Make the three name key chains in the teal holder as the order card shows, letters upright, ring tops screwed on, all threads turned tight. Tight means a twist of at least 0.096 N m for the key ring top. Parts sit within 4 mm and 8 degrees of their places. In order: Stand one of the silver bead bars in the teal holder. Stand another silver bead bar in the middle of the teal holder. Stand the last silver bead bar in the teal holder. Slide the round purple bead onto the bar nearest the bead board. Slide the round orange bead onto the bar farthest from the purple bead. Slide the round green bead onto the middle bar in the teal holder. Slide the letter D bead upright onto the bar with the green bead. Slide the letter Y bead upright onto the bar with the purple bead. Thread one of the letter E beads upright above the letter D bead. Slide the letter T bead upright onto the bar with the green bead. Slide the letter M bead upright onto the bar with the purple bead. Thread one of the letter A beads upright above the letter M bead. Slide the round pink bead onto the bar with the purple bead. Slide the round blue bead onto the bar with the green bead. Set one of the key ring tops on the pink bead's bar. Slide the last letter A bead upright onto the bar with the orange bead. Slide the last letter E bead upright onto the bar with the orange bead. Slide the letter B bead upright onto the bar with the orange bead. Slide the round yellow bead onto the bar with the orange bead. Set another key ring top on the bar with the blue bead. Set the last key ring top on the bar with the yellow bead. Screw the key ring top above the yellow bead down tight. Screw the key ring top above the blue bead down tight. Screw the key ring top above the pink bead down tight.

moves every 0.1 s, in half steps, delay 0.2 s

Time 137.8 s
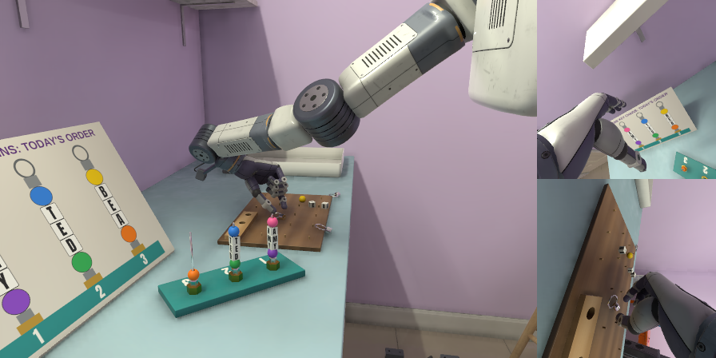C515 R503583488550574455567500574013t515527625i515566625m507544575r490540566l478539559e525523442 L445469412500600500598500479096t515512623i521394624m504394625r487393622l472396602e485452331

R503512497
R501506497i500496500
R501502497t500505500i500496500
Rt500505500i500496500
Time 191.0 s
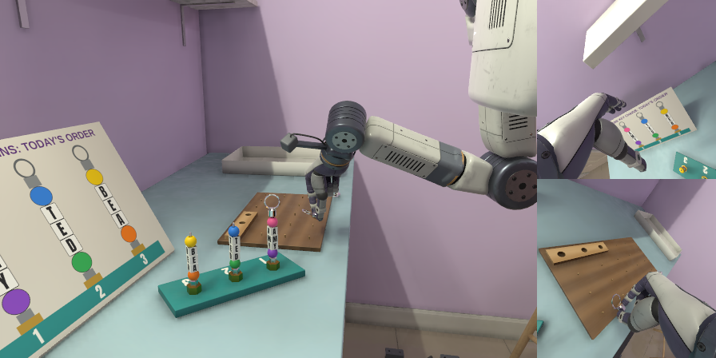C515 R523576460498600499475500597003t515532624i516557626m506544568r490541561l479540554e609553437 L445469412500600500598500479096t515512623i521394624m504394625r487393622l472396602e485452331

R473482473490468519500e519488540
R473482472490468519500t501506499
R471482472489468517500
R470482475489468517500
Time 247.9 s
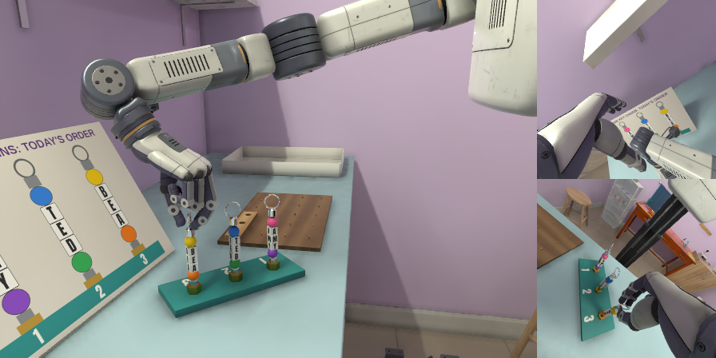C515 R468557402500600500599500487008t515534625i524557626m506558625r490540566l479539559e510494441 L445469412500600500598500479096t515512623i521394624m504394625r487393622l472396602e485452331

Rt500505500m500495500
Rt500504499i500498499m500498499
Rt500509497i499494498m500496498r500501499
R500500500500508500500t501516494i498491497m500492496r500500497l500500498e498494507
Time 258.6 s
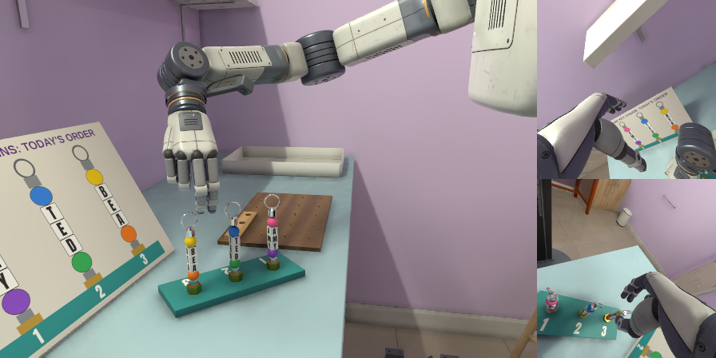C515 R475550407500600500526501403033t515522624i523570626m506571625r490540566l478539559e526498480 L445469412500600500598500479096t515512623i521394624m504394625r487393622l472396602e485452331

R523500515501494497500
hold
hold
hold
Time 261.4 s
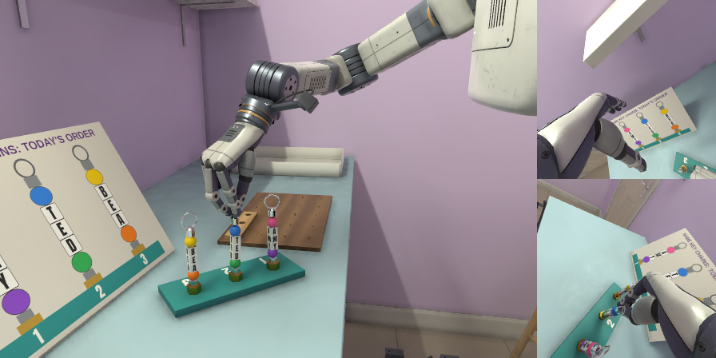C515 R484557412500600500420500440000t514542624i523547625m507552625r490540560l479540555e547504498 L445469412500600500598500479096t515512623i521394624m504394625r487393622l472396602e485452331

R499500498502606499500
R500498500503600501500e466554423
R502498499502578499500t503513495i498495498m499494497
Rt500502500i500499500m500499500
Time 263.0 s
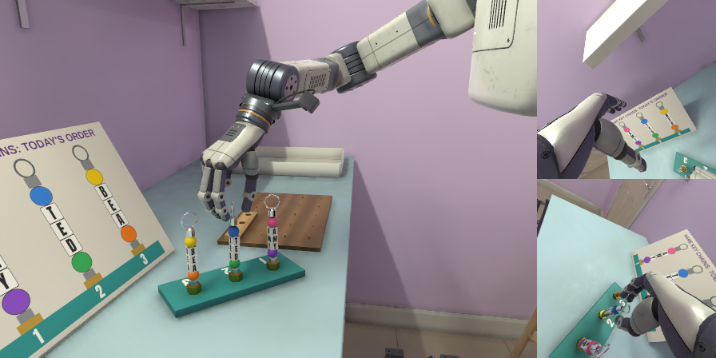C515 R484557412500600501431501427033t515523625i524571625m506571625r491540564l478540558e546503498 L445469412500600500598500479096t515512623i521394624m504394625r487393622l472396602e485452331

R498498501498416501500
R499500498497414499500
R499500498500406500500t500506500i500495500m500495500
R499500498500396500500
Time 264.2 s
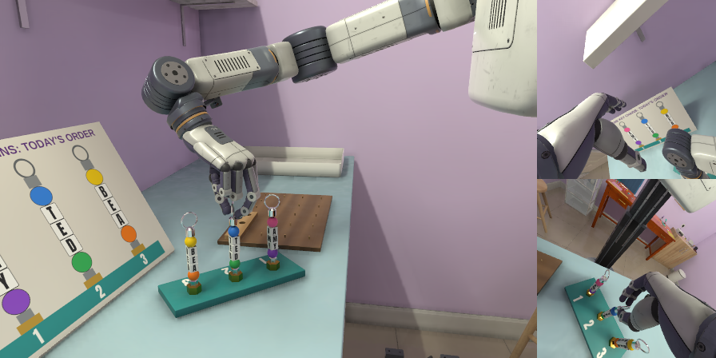C515 R484557412500600499590499457011t515535624i524560625m506561625r490540566l479539560e520496471 L445469412500600500598500479096t515512623i521394624m504394625r487393622l472396602e485452331

Rt500505500i500495500
Ri500495500m500495500
R500500500501520502500t500505500i500495500m500495500
R500500500501554502500t500502499i500499499m500499499
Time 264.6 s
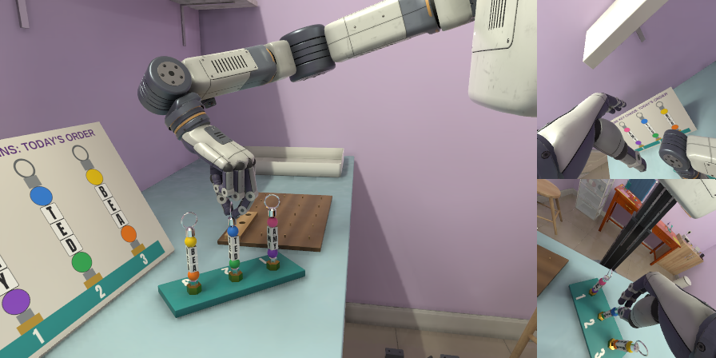C515 R484557412501600500593499462001t515539625i524555626m506556625r490540566l479539560e519496469 L445469412500600500598500479096t515512623i521394624m504394625r487393622l472396602e485452331

R501500502500584500500t501509496i499496498m500496497r500500498l500500498e542512563
R501500502500602500500t502516493i498494497m499493496r500500497
R501500502498610501500t503519492i498492497m499490495l501500497e566508582
R500498500498612501500t502517493m499492496r500500497
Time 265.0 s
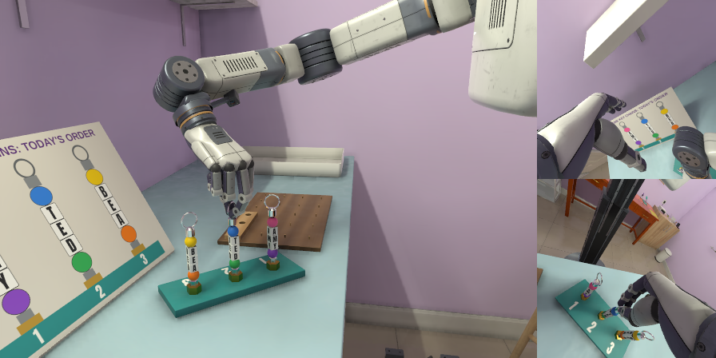C515 R484557412500600501567500426000t515542623i524551625m507554625r490540565l478539559e523497477 L445469412500600500598500479096t515512623i521394624m504394625r487393622l472396602e485452331

R500498500498606501500i498492496r500500497l501501497
R500498500498598501500
R502498499498592501500t503516493r500500497l500500498e550510537
R502498499500588500500l500500498e542524523
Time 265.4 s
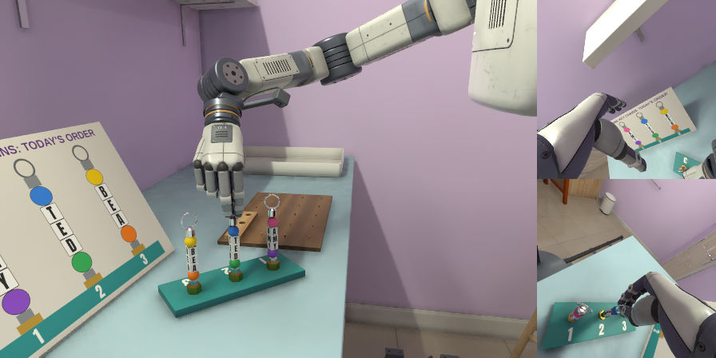C515 R484557412500600500494500400000t515544623i524551625m506553624r490540561l479540556e537498492 L445469412500600500598500479096t515512623i521394624m504394625r487393622l472396602e485452331

R502498499500584500500r500501497l500500498
R500498500501586502500l500501498
R500500500501588502500r500501498l500501498
R499498498501594502500r500501498
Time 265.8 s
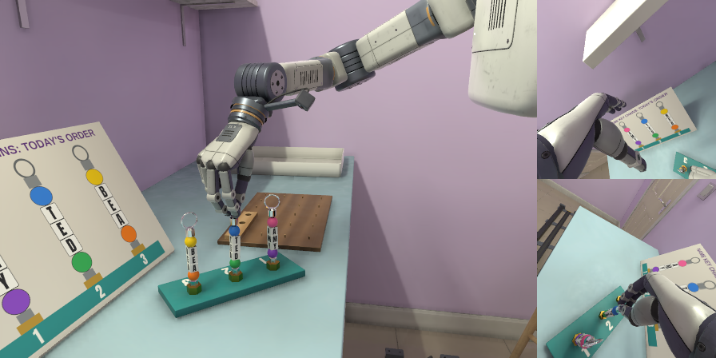C515 R484557412501600500442501419000t515545623i524551624m506553624r490540559l478540553e545502498 L445469412500600500598500479096t515512623i521394624m504394625r487393622l472396602e485452331

R499498498502602499500l500501499
R499498498502606499500r500501499
R499498498503602501500r500502499
R502498499503590501500
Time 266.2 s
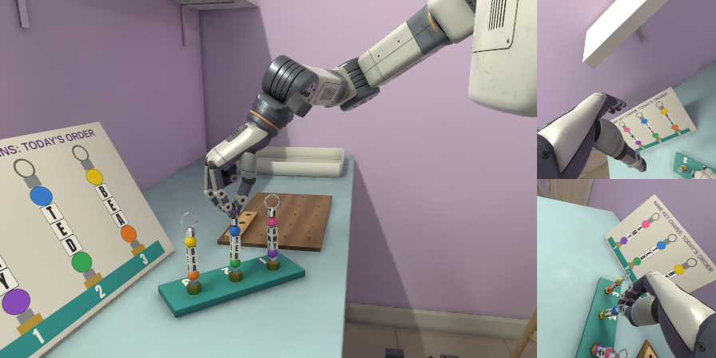C515 R484557412501600499401501485000t515545623i524551624m506553624r490542556l478542551e547512493 L445469412500600500598500479096t515512623i521394624m504394625r487393622l472396602e485452331

R502498499502558499500t503517493
R502498499502522499500e486504478
hold
hold
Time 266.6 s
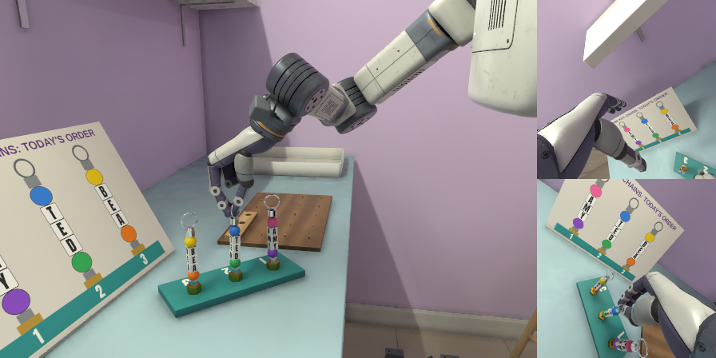C515 R484557412500600499407500537000t515545623i524551624m506553624r490543556l478542551e542523479 L445469412500600500598500479096t515512623i521394624m504394625r487393622l472396602e485452331

hold
hold
R499500498500496500500t501509496i499495498m500496498
R500500500500492500500t500501500i500499500m500499500
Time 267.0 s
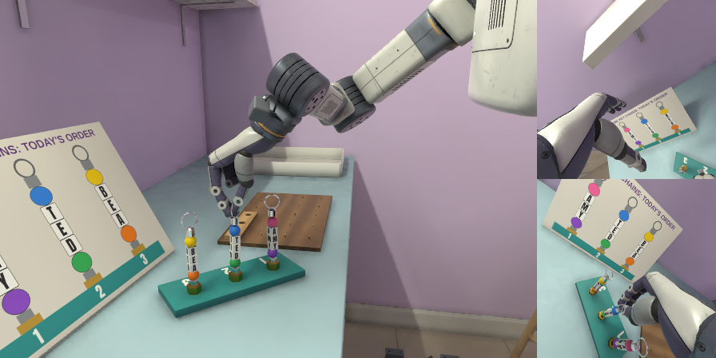C515 R484557412500600500407500537000t515545623i524552624m506553624r490543556l478542551e541522478 L445469412500600500598500479096t515512623i521394624m504394625r487393622l472396602e485452331

R501500502499486498500t500498500i500502500m500502500
R500500500499476498500t500496500i500504500m500504500
R500498500500454500500t500490500i500509500m500510500r500499502l500499501
R500500500500430500500t500480501i500516501m500516501r500498504l501498503
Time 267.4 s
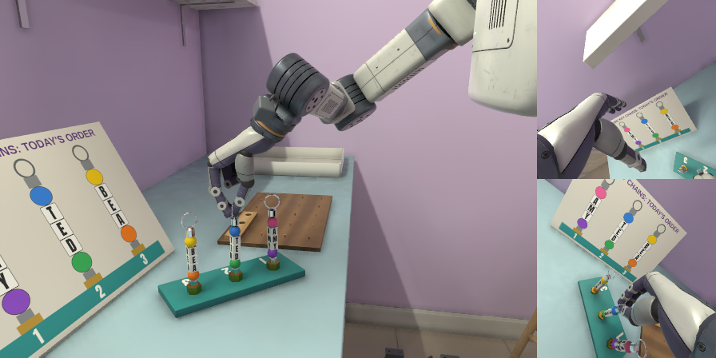C515 R484557412500600500405500532000t515543623i524553625m506554625r490543556l478542551e542521480 L445469412500600500598500479096t515512623i521394624m504394625r487393622l472396602e485452331

R501500502500412500500t500483501r500496505l501498506e526448567
R501500502498402501500i500509500r500498506l500500504
R501500502498402501500m500502500r500500504l500500502
R500500500498408501500r500501503l500500502e496432536
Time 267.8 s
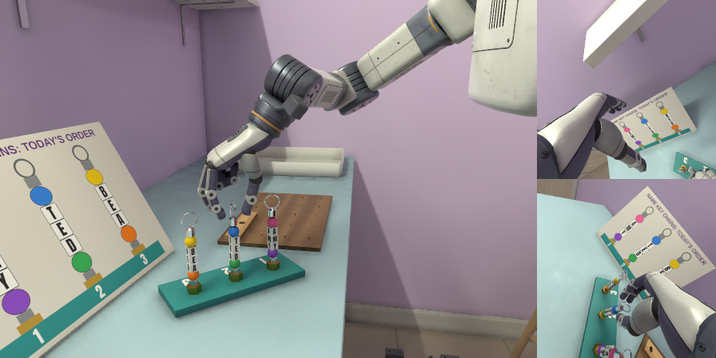C515 R484557412501600501403501476029t515525624i524569626m506570625r490540560l479540556e546514490 L445469412500600500598500479096t515512623i521394624m504394625r487393622l472396602e485452331

R500498500497412499500r500500502
R498498501497416499500r500500502
R496500501498416501500r500500502l500500501
R498500501498414501500
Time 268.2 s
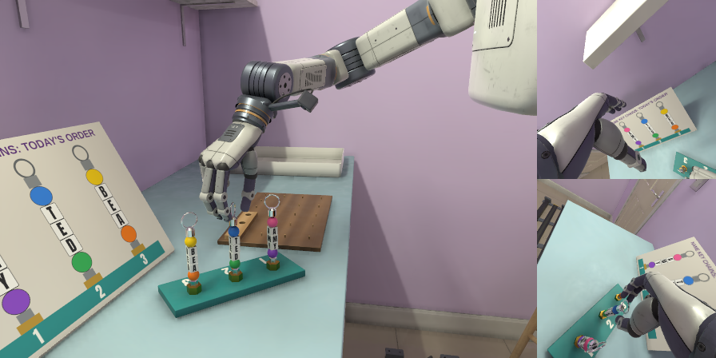C515 R484557412501600501440501420033t515523624i524571625m506571625r490540564l478540558e545501498 L445469412500600500598500479096t515512623i521394624m504394625r487393622l472396602e485452331

R500500500497412499500
R497498499500408500500t500509500i500491500m500495500l501499501
R499500498500398500500
R499500498500392500500t500504500i500495500m500495500
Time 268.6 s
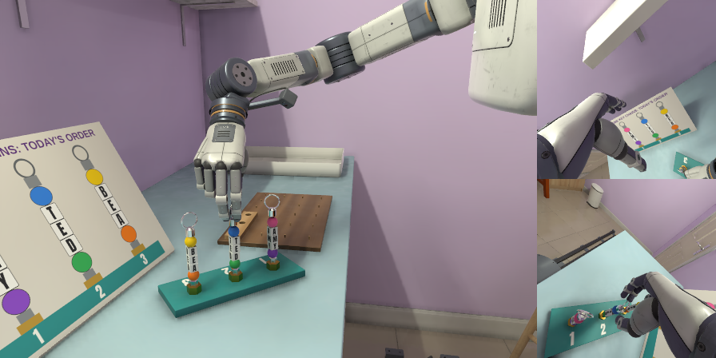C515 R484557412500600500500500400033t515523624i524570625m506571625r490540566l478540559e539498494 L445469412500600500598500479096t515512623i521394624m504394625r487393622l472396602e485452331

R499500498500394500500t500503500i500497500m500495500
R500500500502404499500t501500500i499499500m500499500e442486427
R500500500502420499500t501507498i499496499m500497498r500500498l500500499
R500500500502440499500t500504500i500495500m500495500r499500500l500501500
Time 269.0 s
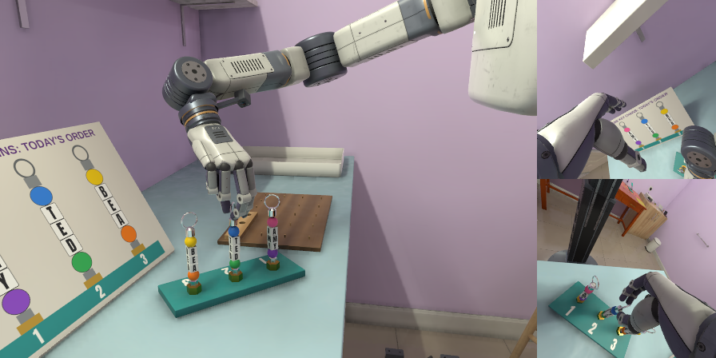C515 R484557412499600499562500422019t515530624i524563625m506565625r490540566l479539560e527499481 L445469412500600500598500479096t515512623i521394624m504394625r487393622l472396602e485452331

R501500502502458499500m500496500l500500501
R501500502503476501500i500497501m500497501r500500501l500500501
Rt500503500i500495500m500495500
Ri500495500
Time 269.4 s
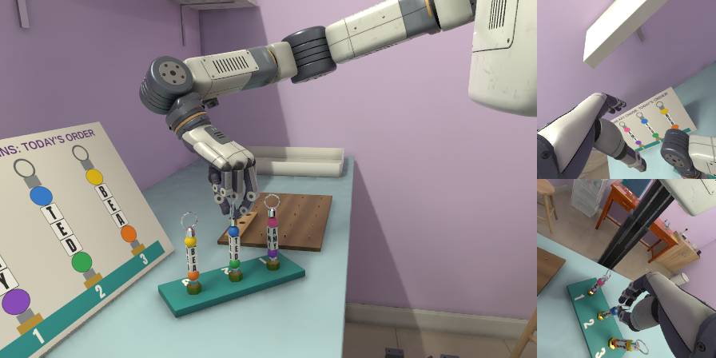C515 R484557412500600499592499461009t515534624i524558625m506560625r490540566l479539560e519496470 L445469412500600500598500479096t515512623i521394624m504394625r487393622l472396602e485452331

R500502500500502500500t500504500i500494500m500495500
R500502500500516500500t500503501m500495500
R500500500500548500500t500503500m500495500e519502536
R501500502500578500500t500504500m500497500
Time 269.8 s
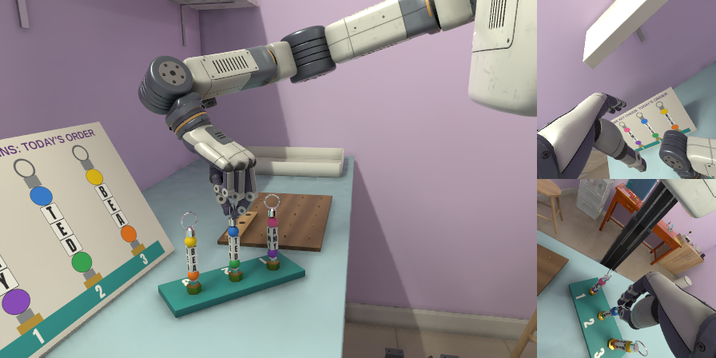C515 R484557412500600500592500461000t515538624i524552626m506554625r490540566l479539560e519496469 L445469412500600500598500479096t515512623i521394624m504394625r487393622l472396602e485452331

R499500503500598500500t500506498i499495498m500497498l500500499
R501500502500610500500t502514495i498492497m499493496r500500497l500500497e563510581
R501500502498612501500t503520491i497489495m499490494l501500497
R501500502498610501500r500500497
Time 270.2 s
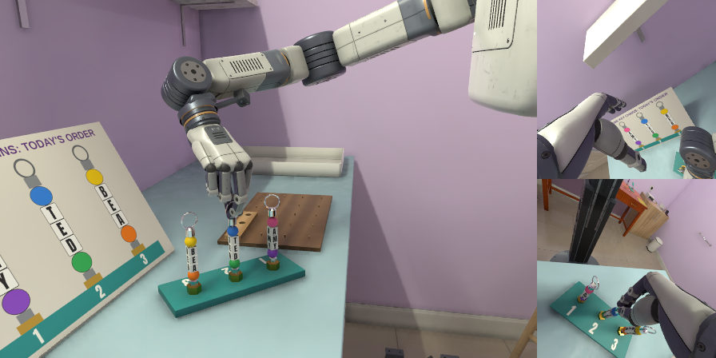C515 R484557412500600501554501416000t514540624i524549625m507552626r490540566l478539559e526498480 L445469412500600500598500479096t515512623i521394624m504394625r487393622l472396602e485452331

R500498500498600501500t503519492m499490495r500500497l501501497
R502498499498594501500r500500497e551504541
R500498500498588501500r500500497e545522524
R500498500500584500500r500500497l500500498
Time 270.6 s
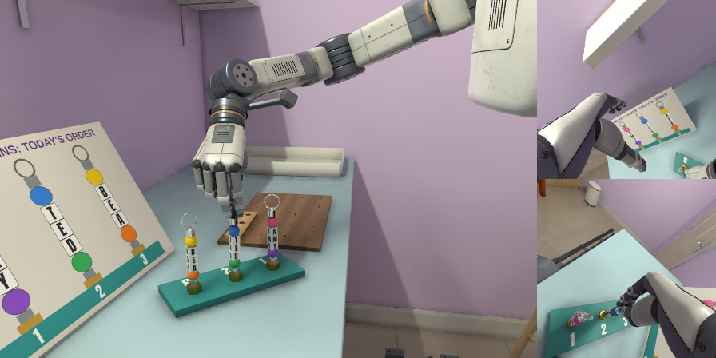C515 R484557412501600500480501402000t514542623i525548625m507551625r490540562l479540556e539498494 L445469412500600500598500479096t515512623i521394624m504394625r487393622l472396602e485452331

R500498500501584502500
R500498500503588501500i495490496r500501497l500500498
R500498500501594502500
R500498500501600502500
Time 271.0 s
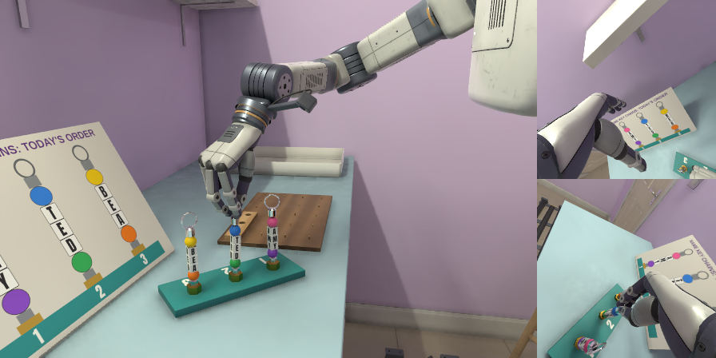C515 R484557412501600500432500426000t514542623i525548625m506551625r490540559l479540553e546503498 L445469412500600500598500479096t515512623i521394624m504394625r487393622l472396602e485452331

R500498500502606499500r499501499l500501499
R499498498502604499500
R499498498503594501500t504517494i498490496m499492496
R501498497503562501500t502508497i500496498m499496498
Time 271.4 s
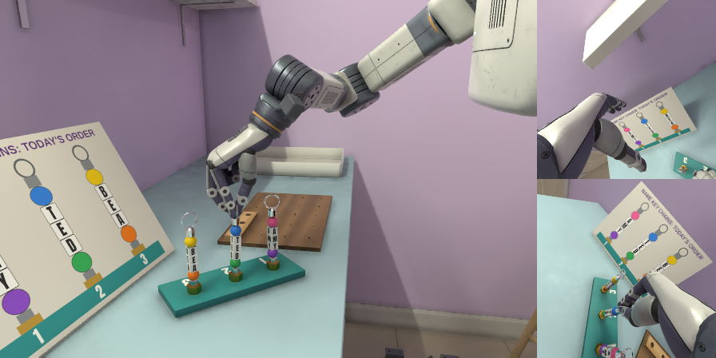C515 R484557412501600499400501500000t513542623i522548625m506551625r490542557l478541552e546515490 L445469412500600500598500479096t515512623i521394624m504394625r487393622l472396602e485452331

R502498499502522499500t500499500i500501500m500501500r501499500l500499501
R502500499502494499500t500498500i499503501m500503500
R501500502502482499500t500497500i500506501m501505500
R500500500500462500500t501489500i501516501m500513500r500500503l501500502e509474537
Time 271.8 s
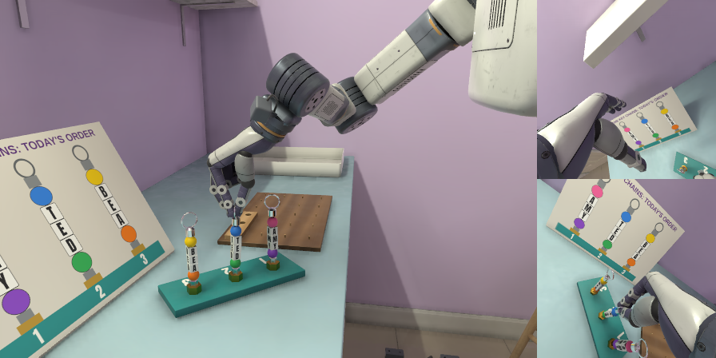C515 R484557412500600500406500534000t513539624i522547625m506552625r490541557l478540552e542523479 L445469412500600500598500479096t515512623i521394624m504394625r487393622l472396602e485452331

R500500500500436500500t502484500i501517500m500517500r500499504l501498503
R500500500499416498500i501517500r499499507l501499505
R501500502499404498500t501493500i501511499
R501498502498402501500r500501503l500500503
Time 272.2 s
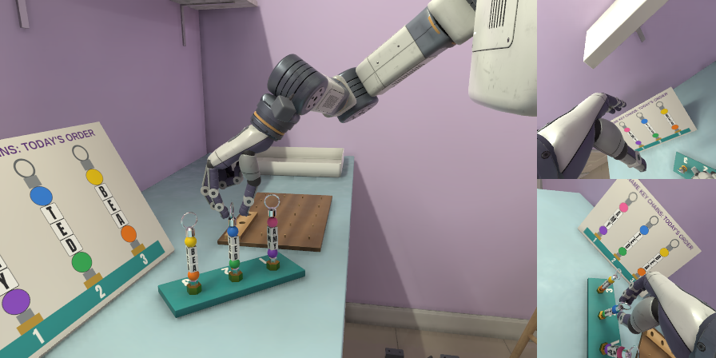C515 R484557412500600500400500507017t514530624i523560626m506564625r491540559l479540554e544518486 L445469412500600500598500479096t515512623i521394624m504394625r487393622l472396602e485452331

R500498500498406501500r500500502e499430543
R498500501498410501500r500500502l500500502
R496498501498414501500
R498498501497416499500
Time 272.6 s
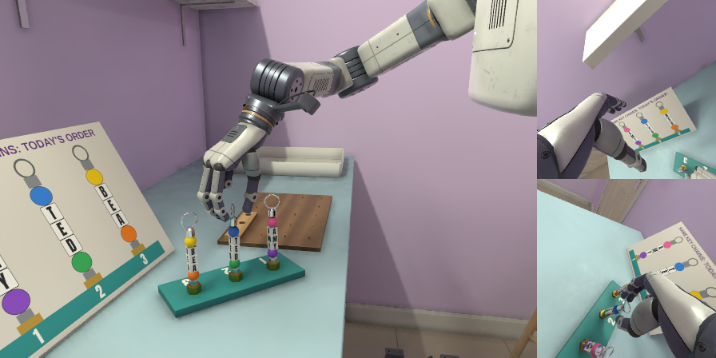C515 R484557412501600501420501440033t515523624i523570625m506571625r490540564l479539558e547506497 L445469412500600500598500479096t515512623i521394624m504394625r487393622l472396602e485452331

R498498501497416499500
R498500501498412501500
R499500498498410501500t500504500i500495500m500494500
R499500498500402500500i500491500m500490500
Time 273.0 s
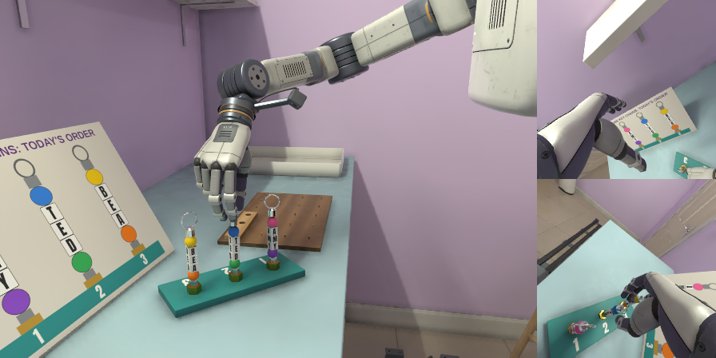C515 R484557412500600501478501402033t515523624i523570625m506571625r490540566l479539560e541498497 L445469412500600500598500479096t515512623i521394624m504394625r487393622l472396602e485452331

R499500498500394500500t500504500i500496500m500495500
R499498498500392500500t500503500i500496500m500495500e432490425
R500500500500398500500t500503500i500498500m500498500
R500500500502414499500t500503500i500497500
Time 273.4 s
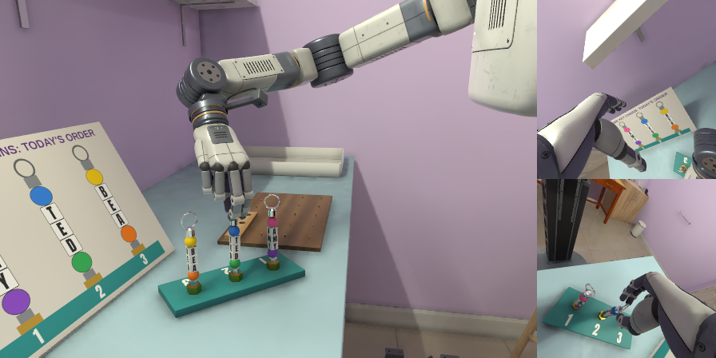C515 R484557412499600500541500409022t515527624i524564625m506563625r490540566l479539560e531499486 L445469412500600500598500479096t515512623i521394624m504394625r487393622l472396602e485452331

R500500500502434499500t500504500i500496500m500495500
R499500503502456499500t500504500i500496500
R501502502502472499500t500504500i500496500m500495500
R500500500503486501500t500504500i500496500m500495500
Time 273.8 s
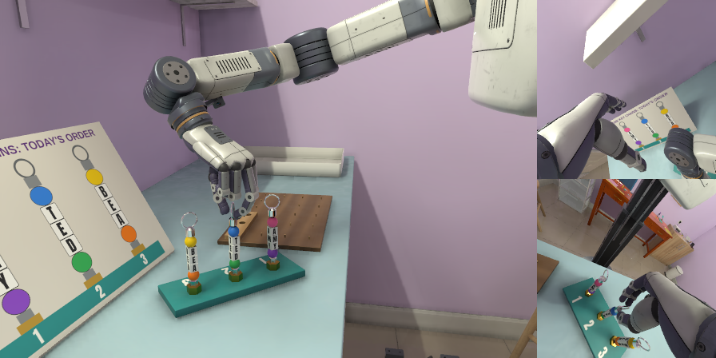C515 R484557412500600499587499451015t515530624i524561625m506561625r490540566l479539560e521497472 L445469412500600500598500479096t515512623i521394624m504394625r487393622l472396602e485452331

Rt500504500i500496500m500495500
Rt500504500i500495500m500495500
Rt500504500i500495500
Rt500504500i500496500
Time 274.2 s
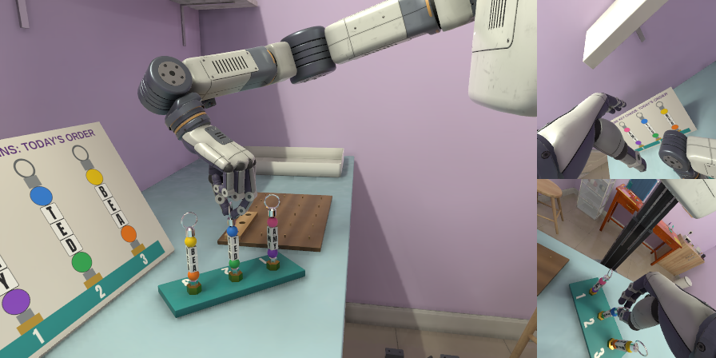C515 R484557412500600500593500463005t515535624i524556625m506554626r490540566l479539560e519497469 L445469412500600500598500479096t515512623i521394624m504394625r487393622l472396602e485452331

R500500500500506500500t500501500i500499500
R500500500500536500500t501507497i499497498m499495497r500500499l500500499e514500527
R501502502500570500500t502515494i498494497m499491495r500500497l501500497
R501500502500594500500t502519492i498492496m499488494
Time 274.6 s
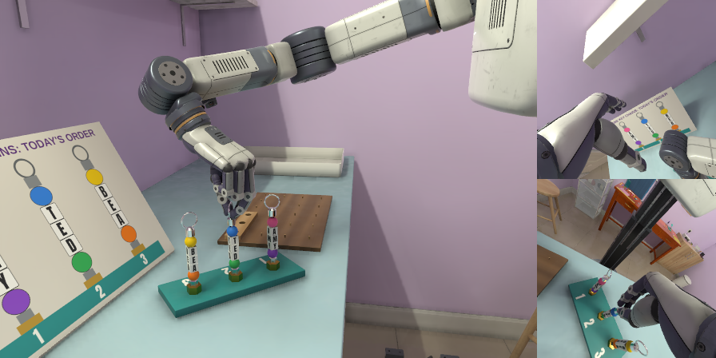C515 R484557412500600500591500458000t515538624i524551625m507552626r490540566l479539560e519497469 L445469412500600500598500479096t515512623i521394624m504394625r487393622l472396602e485452331

R501500502498608501500m499490495r500500497l501501497e562510582
R499498503498612501500r500500497l501500497
R501498502498610501500t502517493l500500498
R500498500498604501500r500500497l500500498
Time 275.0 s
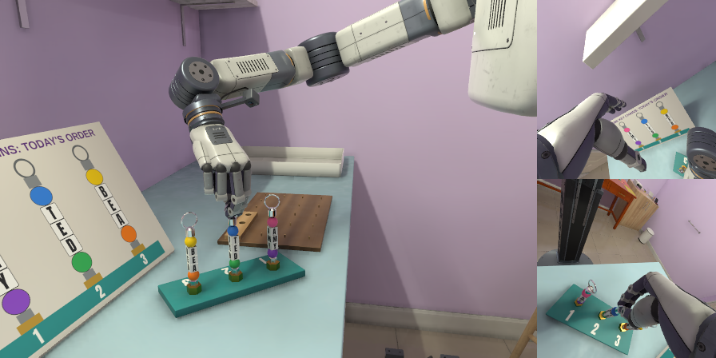C515 R484557412500600501542501409000t515542623i523549624m506549625r490540562l479539556e528498483 L445469412500600500598500479096t515512623i521394624m504394625r487393622l472396602e485452331

R502498499498596501500l500500498
R502498499498590501500t502516493i498492497r500501497l500501498e551526528
R502498499500588500500l500501498e548554510
R500500500500588500500
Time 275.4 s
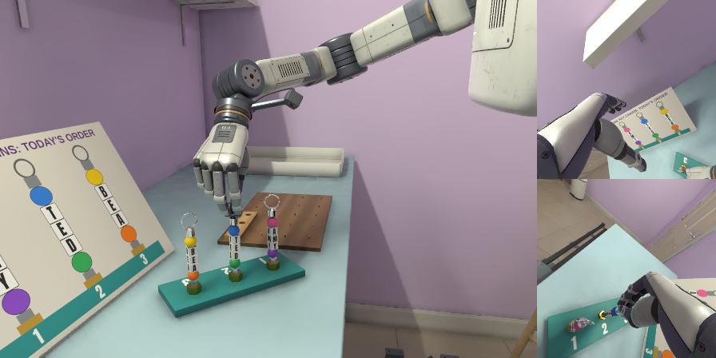C515 R484557412501600500470500405000t515542623i524550624m505549625r490540559l479539553e541498496 L445469412500600500598500479096t515512623i521394624m504394625r487393622l472396602e485452331

R500500500501590502500r500501499l500501499
R500498500501596502500
R499498498502602499500
R499498498502608499500i497491496r499501499l500501499
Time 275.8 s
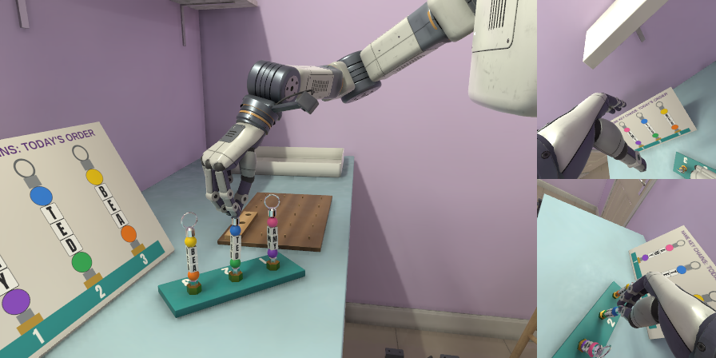C515 R484557412501600500418500443000t515542623i524550625m505549625r490541557l478541552e548508496 L445469412500600500598500479096t515512623i521394624m504394625r487393622l472396602e485452331

R499498498503606501500
R500498500503598501500t502515494
R502498499502566499500t501507498i498496499m500496498
R504500499502526499500t500499500i500501500m500501500r501500501l500499501
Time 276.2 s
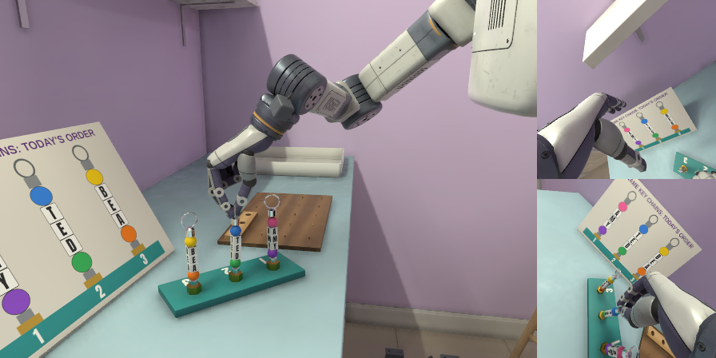C515 R484557412500600499400500507000t515542623i524549624m505549625r490542556l478542551e546521484 L445469412500600500598500479096t515512623i521394624m504394625r487393622l472396602e485452331

R502500499502496499500t500498500i500503500m500502500
R500500500502482499500t500497500i501506501m500504500
R500500500500462500500t500488500i501514500m500515500r500499502l501500501
R500500500500438500500t500482500i501516500m500520500r499499504l500500503e519464557
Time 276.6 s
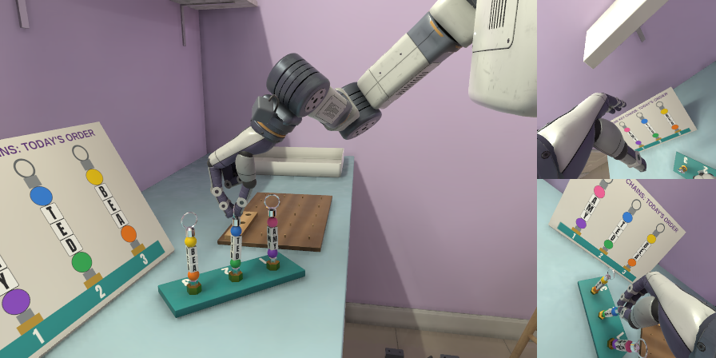C515 R484557412500600500405500531000t515539623i524551625m506551625r491542557l478541552e544526477 L445469412500600500598500479096t515512623i521394624m504394625r487393622l472396602e485452331

R501500502500418500500t500487501i500514500m500515500l500499503
R501500502500404500500i499508501l501497504
R501500502497402499500r500500502l501498503
R500500500497404499500m501500500r500500502l501499503e498430547
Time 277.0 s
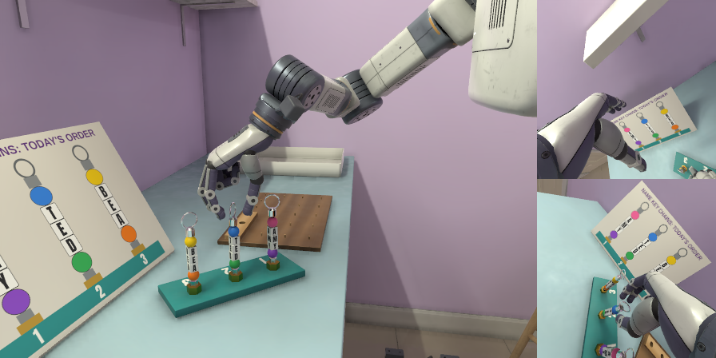C515 R484557412500600501402501482031t515524624i525568625m506570625r490541561l478540555e547519487 L445469412500600500598500479096t515512623i521394624m504394625r487393622l472396602e485452331

R498498501498406501500r500500502
R498498501498410501500r500500502
R498498501497414499500r500500502l500500501
R498498501497412499500r500500502l500500501
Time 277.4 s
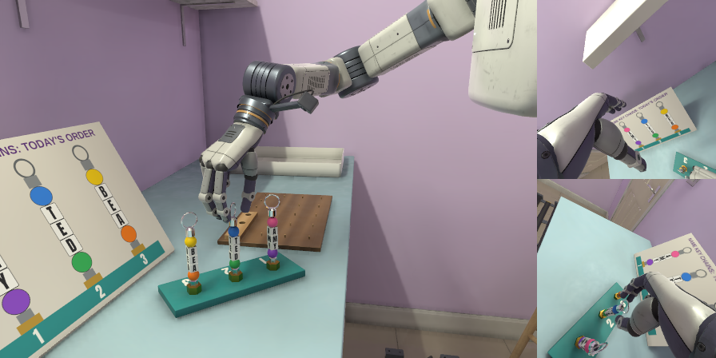C515 R484557412500600501436501423032t515523624i524570626m507571625r490541563l479538558e547506497 L445469412500600500598500479096t515512623i521394624m504394625r487393622l472396602e485452331

R497498499497412499500
R499500498498410501500t500505500i500493499m500496500l500501501
R499500498498400501500
R499500498500392500500t500505500i500494500m500496500
